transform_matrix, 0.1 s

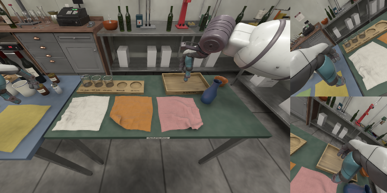R 735 -221 1009, 0 1 -100, 100 -7 0, 79, tips 21 8 153, 33 108 155, 9 108 154. L 564 530 1020, 0 0 -100, -100 1 0, 72, tips 22 -12 153, 34 -104 155, 9 -104 155. Base. Head 0 46. Camera 233 0 1335, 70 0 -72, 0 -100 0
right matrix: 0.074 0.997 0.003 0.735 0.997 -0.074 0.008 -0.221 0.008 0.002 -1.000 1.009; gripper: 0.079; thumb: 0.021 0.008 0.153; index: 0.033 0.108 0.155; middle: 0.009 0.108 0.154
left matrix: -0.005 -1.000 0.000 0.564 -1.000 0.005 -0.004 0.530 0.004 0.000 -1.000 1.020; gripper: 0.072; thumb: 0.022 -0.012 0.153; index: 0.034 -0.104 0.155; middle: 0.009 -0.104 0.155
base: 0.000 0.000 0.000
head: 0.001 0.801

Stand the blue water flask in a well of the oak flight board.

right matrix: 0.100 0.995 -0.002 0.724 0.995 -0.100 0.003 -0.277 0.003 -0.002 -1.000 1.018; gripper: 0.080; index: 0.033 0.107 0.155
left matrix: -0.005 -1.000 -0.001 0.564 -1.000 0.005 -0.003 0.530 0.003 0.001 -1.000 1.020; thumb: 0.022 -0.011 0.153; index: 0.033 -0.104 0.155
